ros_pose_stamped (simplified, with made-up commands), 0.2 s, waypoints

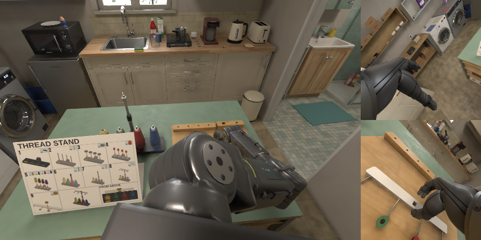R -26 -685 38, -1 0 -100, 27 -96 0, 37, tips 13 14 104, 20 64 105, 5 64 105, -8 34 55, -17 33 50. L 446 158 582, 0 0 -100, -100 0 0, 81, tips 13 10 103, 18 -89 104, 3 -90 105, -11 -90 102, -24 -88 86. Base. Head -80 42. Camera 65 -84 728, 13 -73 -67, -98 -17 0
right_pose: {position: {x: -0.0261, y: -0.6852, z: 0.0379}, orientation: {x: -0.991, y: -0.135, z: 0.003, w: 0.001}}
right_gripper: {position: 0.0370}
right_thumb: {thumb_x: 0.0125, thumb_y: 0.0144, thumb_z: 0.1043}
right_index: {index_x: 0.0198, index_y: 0.0640, index_z: 0.1050}
right_middle: {middle_x: 0.0053, middle_y: 0.0640, middle_z: 0.1049}
right_ring: {ring_x: -0.0080, ring_y: 0.0337, ring_z: 0.0553}
right_little: {little_x: -0.0175, little_y: 0.0332, little_z: 0.0500}
left_pose: {position: {x: 0.4457, y: 0.1578, z: 0.5816}, orientation: {x: -0.708, y: 0.707, z: 0.000, w: 0.000}}
left_gripper: {position: 0.0806}
left_thumb: {thumb_x: 0.0127, thumb_y: 0.0103, thumb_z: 0.1033}
left_index: {index_x: 0.0177, index_y: -0.0890, index_z: 0.1043}
left_middle: {middle_x: 0.0033, middle_y: -0.0895, middle_z: 0.1052}
left_ring: {ring_x: -0.0105, ring_y: -0.0901, ring_z: 0.1021}
left_little: {little_x: -0.0237, little_y: -0.0879, little_z: 0.0857}
base: {forward: 0.0000, left: 0.0000, turn_left: 0.000}
head: {pan: -1.397, tilt: 0.734}

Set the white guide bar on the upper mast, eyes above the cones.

right_pose: {position: {x: -0.0262, y: -0.6849, z: 0.0365}, orientation: {x: -0.991, y: -0.135, z: 0.002, w: 0.001}}
right_gripper: {position: 0.0372}
right_thumb: {thumb_x: 0.0127, thumb_y: 0.0137, thumb_z: 0.1045}
right_index: {index_x: 0.0198, index_y: 0.0637, index_z: 0.1045}
right_middle: {middle_x: 0.0053, middle_y: 0.0632, middle_z: 0.1053}
right_little: {little_x: -0.0172, little_y: 0.0333, little_z: 0.0501}
left_pose: {position: {x: 0.4456, y: 0.1579, z: 0.5816}, orientation: {x: -0.708, y: 0.707, z: 0.000, w: 0.000}}
base: {forward: 0.0001, left: 0.0001, turn_left: 0.000}
